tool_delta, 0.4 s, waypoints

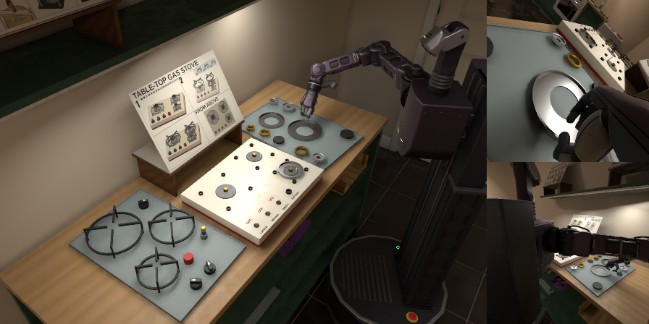R 294 1033 1570, 0 100 0, -46 0 -89, 7, tips 14 26 90, 15 53 91, 6 37 62, -8 34 56, -18 33 50. Base. Camera 1873, 0 64 77, 100 0 0

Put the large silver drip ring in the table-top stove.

R497498532501500500501t500500500i500500500m500500500r500500500l500500500 B500500500
